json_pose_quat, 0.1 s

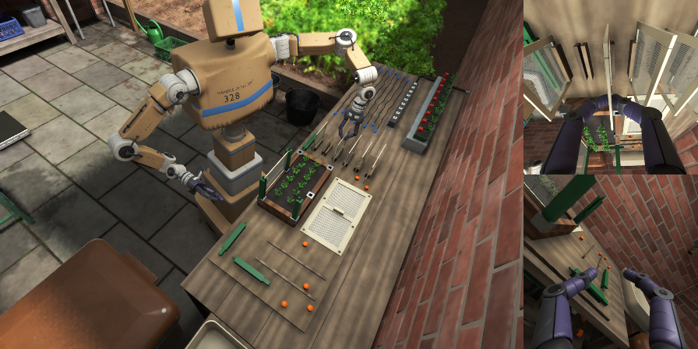R 362 -342 145, 97 25 0, 16 -60 78, 38, tips 0 -28 146, 0 27 147. L 460 355 152, 9 -33 -94, 97 25 1, 0, tips 0 6 144, 0 -7 146. Base. Camera 903 -611 1073, -45 42 -79, 64 76 4
{"right": {"position": [0.362, -0.342, 0.145], "rotation": [0.223, 0.593, 0.387, 0.670], "gripper": 0.038, "thumb": [0.000, -0.028, 0.146], "index": [0.000, 0.027, 0.147]}, "left": {"position": [0.460, 0.355, 0.152], "rotation": [0.140, 0.604, 0.778, -0.104], "gripper": 0.000, "thumb": [0.000, 0.006, 0.144], "index": [0.000, -0.007, 0.146]}, "base": [0.000, 0.000, 0.000]}

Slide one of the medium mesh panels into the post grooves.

{"left": {"position": [0.456, 0.354, 0.186], "thumb": [0.000, -0.028, 0.118], "index": [0.000, 0.041, 0.101]}}
